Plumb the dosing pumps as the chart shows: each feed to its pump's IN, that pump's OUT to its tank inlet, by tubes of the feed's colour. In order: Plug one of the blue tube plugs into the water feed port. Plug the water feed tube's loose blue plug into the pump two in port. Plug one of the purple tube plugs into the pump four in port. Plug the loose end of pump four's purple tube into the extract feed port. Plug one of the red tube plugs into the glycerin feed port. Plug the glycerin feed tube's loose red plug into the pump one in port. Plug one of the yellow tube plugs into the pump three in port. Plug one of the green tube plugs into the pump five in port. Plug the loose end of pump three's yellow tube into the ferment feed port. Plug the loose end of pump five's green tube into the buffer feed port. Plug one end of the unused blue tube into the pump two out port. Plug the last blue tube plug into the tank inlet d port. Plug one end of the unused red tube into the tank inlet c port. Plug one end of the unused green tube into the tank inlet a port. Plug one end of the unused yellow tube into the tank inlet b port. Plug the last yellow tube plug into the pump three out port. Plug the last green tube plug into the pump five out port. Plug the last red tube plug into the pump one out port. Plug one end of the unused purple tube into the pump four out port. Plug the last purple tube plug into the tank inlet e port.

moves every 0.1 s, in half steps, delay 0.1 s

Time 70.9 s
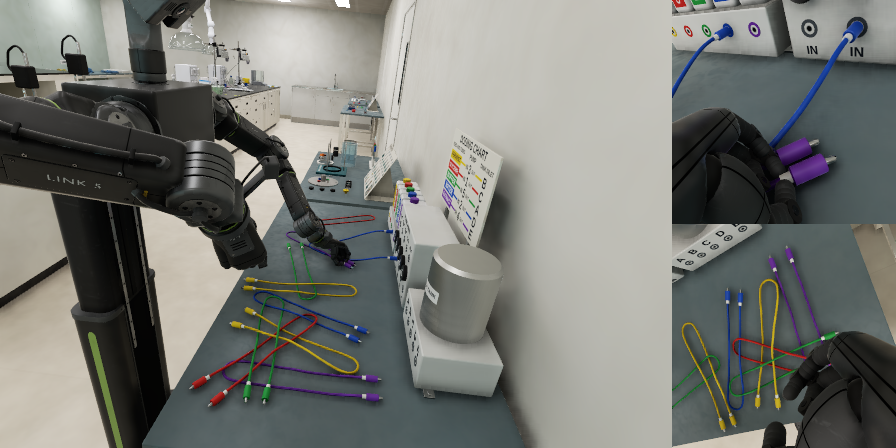C524 R470566377482532593542588478011t514523591i515556592m505537562r492534555l482533550e397512319 L519657511534590471433501425000t514462591i515446591m505464563r492466556l482467550e449573553

Lt501496497i501505498m500500498r500500499l501500499
Lt502492494i502510496m500500497r500500497l501500498
Lt502489492i502512494
L497504500t502489493m500500497l500500498
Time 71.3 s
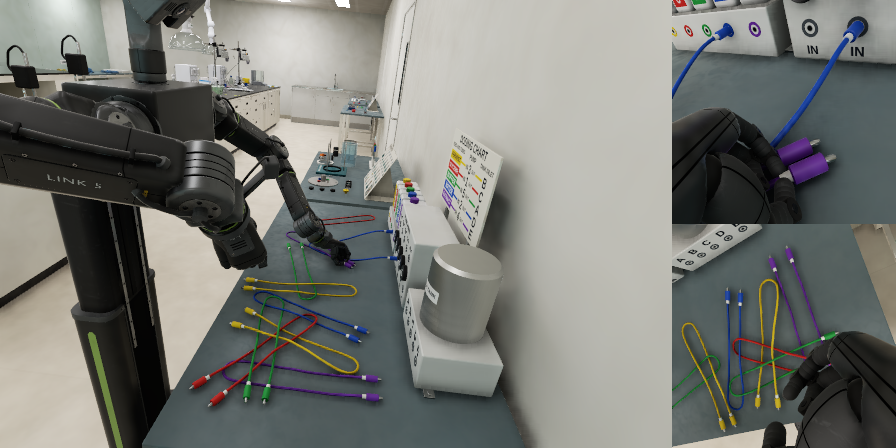C524 R470566377482532593542588478011t514523591i515556592m505537562r492534555l482533550e397512319 L519657512533590471433501425000t515462590i515447591m505463561r492466554l482467549e449573553

Lm500500497r500500498l500500498
Li502511495r500500498
Lm500500497r500500498l501500498
L497496500r500500498
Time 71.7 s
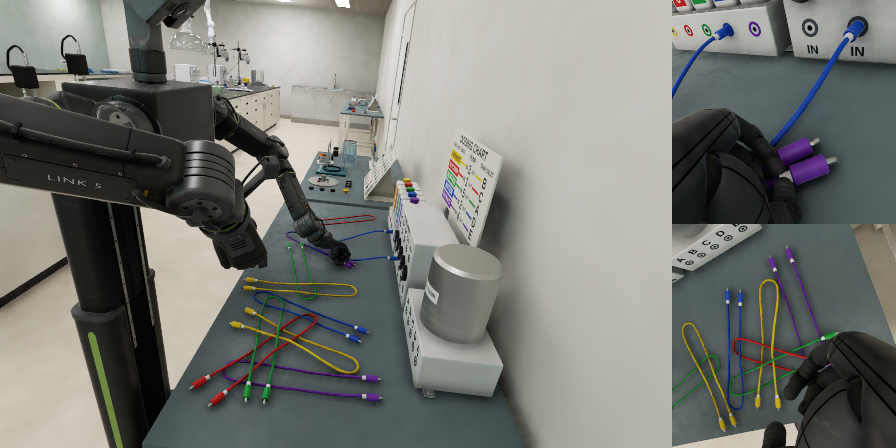C524 R470566377482532593542588478011t514523591i515556592m505537562r492534555l482533550e397512319 L519657512533590471433501425000t515461590i516447591m505463557r492466552l482467547e449573553

L497486500m500500497r500500498l500500498
L499474498r500500498l500500498
L499462498m500500498r500500498
L498450501t501493496i500508497m500499498r500499498l500499498e501470519
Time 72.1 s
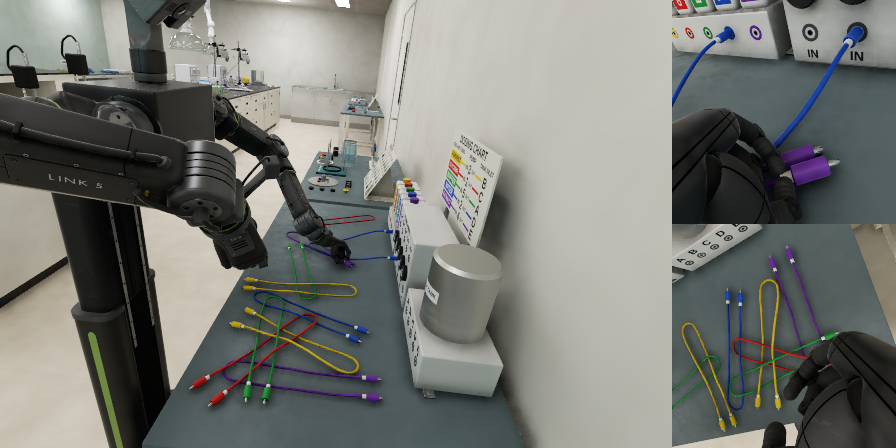C524 R470566377482532593541588478011t514523591i515556592m505537562r492534555l482533550e397512319 L519654511533590470433500425000t515461590i516448591m505463554r492467550l482467545e449572554

L497446502t500496498i499505499
L498460501i500505498
L498478501r499499499l500499500
Lt501495497l500499500
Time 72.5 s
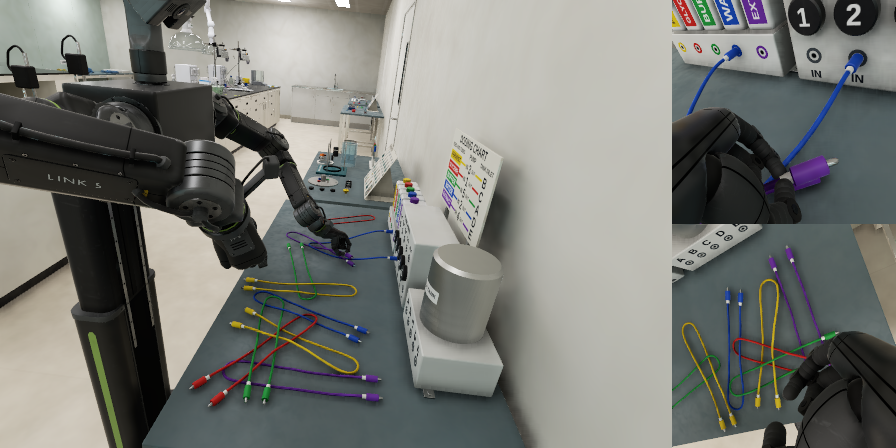C524 R470566377482532593542588478011t514523591i515556592m505537562r492534555l482533550e397512319 L518646511533590470433500425000t514462590i515448592m505462553r492466548l482466543e449568557

hold
Lr500499499
hold
L499486496
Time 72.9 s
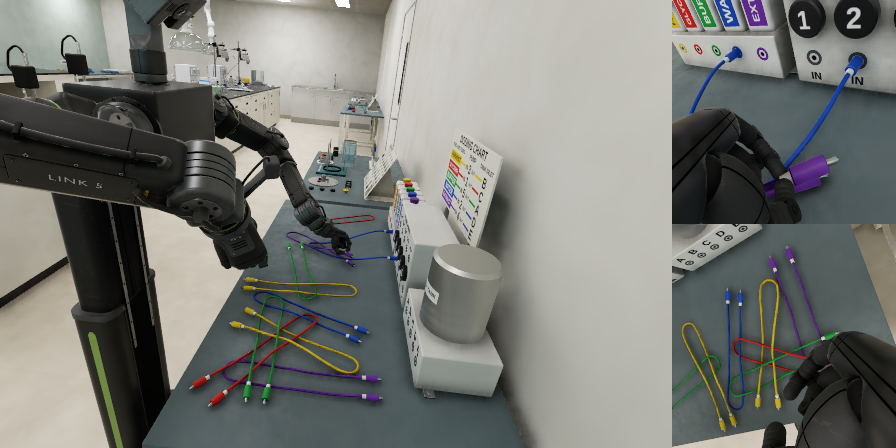C524 R470566377482532593541588478011t514523591i515556592m505537562r492534555l482533550e397513319 L519646511533590470433500425000t514462590i515448591m505462553r491465547l482465543e449567557

L502464489498502501500r500499500
L513456466493502507500
L527464431487500516500
L537484400483500522500e562512449
